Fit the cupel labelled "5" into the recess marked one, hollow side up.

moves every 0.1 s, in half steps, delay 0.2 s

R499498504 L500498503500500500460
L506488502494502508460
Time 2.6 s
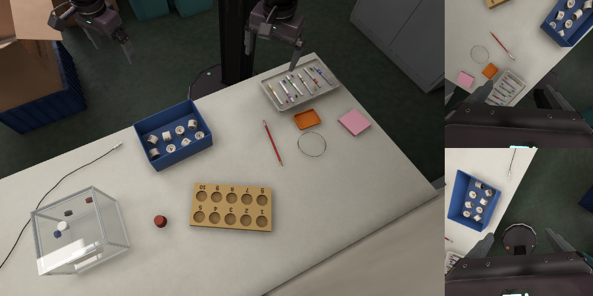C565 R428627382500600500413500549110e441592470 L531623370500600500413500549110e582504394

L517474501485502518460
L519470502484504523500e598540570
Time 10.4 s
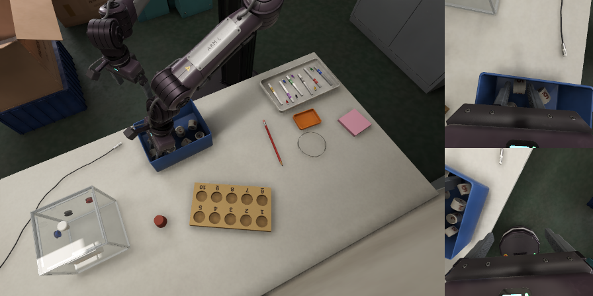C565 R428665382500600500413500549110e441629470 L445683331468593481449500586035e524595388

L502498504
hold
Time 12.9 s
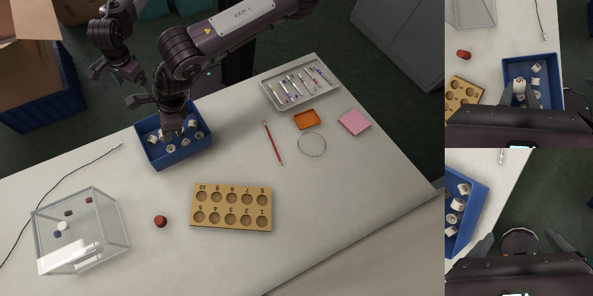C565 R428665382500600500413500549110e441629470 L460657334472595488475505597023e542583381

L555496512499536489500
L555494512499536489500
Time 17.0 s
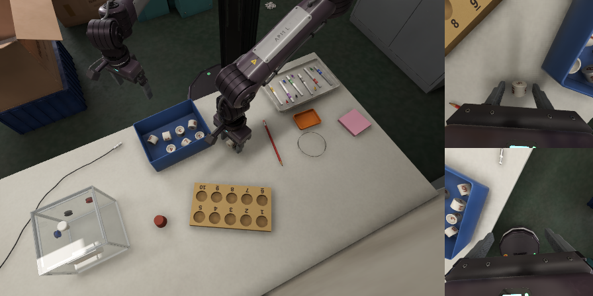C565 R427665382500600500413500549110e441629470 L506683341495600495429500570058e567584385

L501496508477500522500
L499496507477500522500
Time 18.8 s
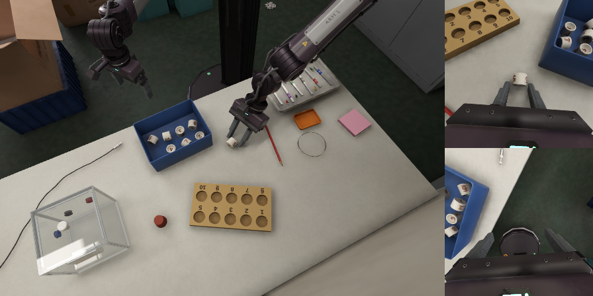C565 R428665382500600500413500549110e441629470 L508684343460582459428500570038e592583399

hold
hold
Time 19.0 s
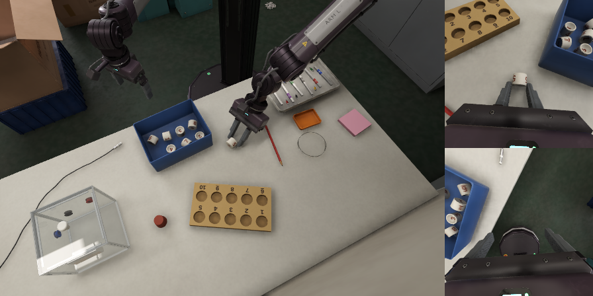C565 R428665382500600500413500549110e441629470 L508684343460582459428500570029e592583399

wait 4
L499498502
hold
hold
L500476500500502497500
L501456496498506493500
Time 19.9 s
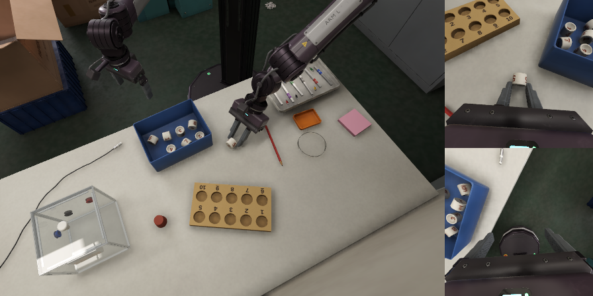C565 R428665382500600500413500549110e441629470 L508684342460582459428500570029e592583399

L504458485497514485500
L509472474495520475500
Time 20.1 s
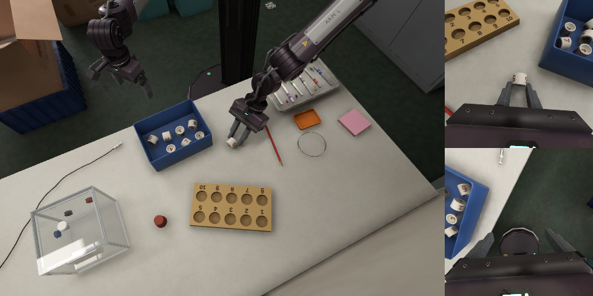C565 R428665382500600500413500549110e441629470 L508682342460582459429500570029e593582399

L510482469495522472500e474492476
L510488469495524472500
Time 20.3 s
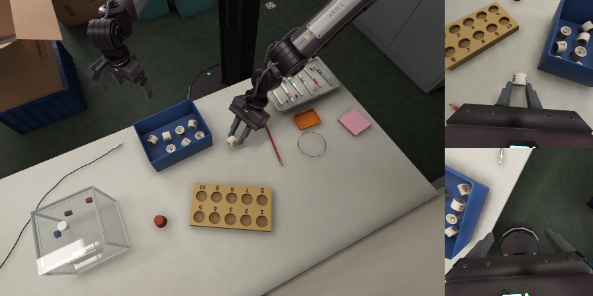C565 R428665382500600500413500549110e441629470 L509676340464584461435507575029e592580398

L511492468493524474500
L513494469493524474500
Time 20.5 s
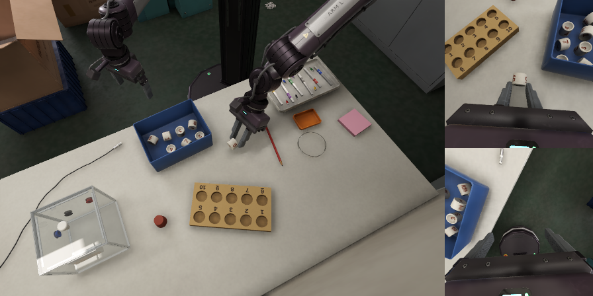C565 R428665382500600500413500549110e441629470 L510675337468587462440513579029e590579397

L511494471493524471500
L511496471493522471500
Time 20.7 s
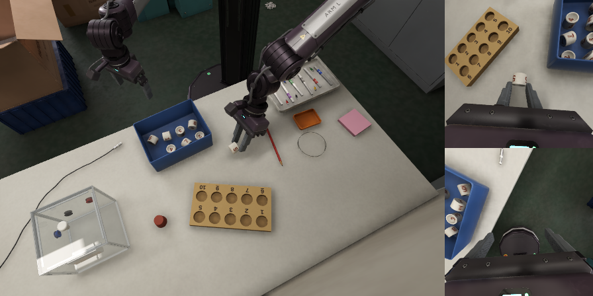C565 R427665382500600500413500549110e441629470 L511675333474589462450521584029e588579395

L513496469495522472500
L511494468495524472500
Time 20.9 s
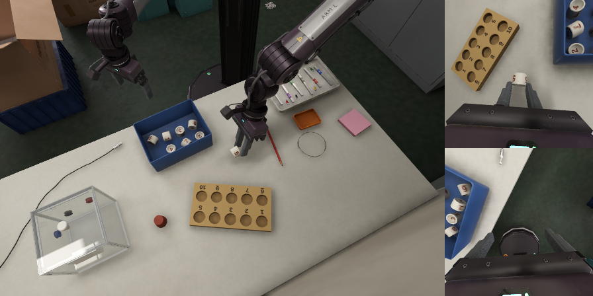C565 R428665382500600500413500549110e441629470 L513674329480590462461528588029e584579392

L511492468492524472500
L510494469492522472500
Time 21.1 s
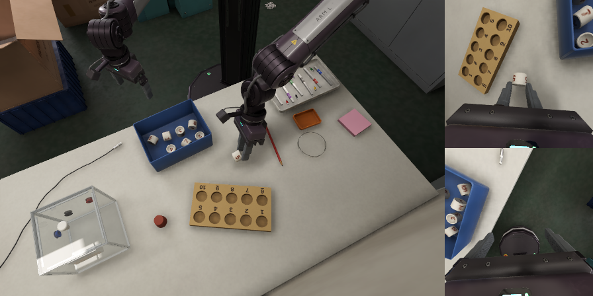C565 R428665382500600500413500549110e441629470 L514674325488592462475534591029e579579389

L511494471495522472500
L511492468495524472500
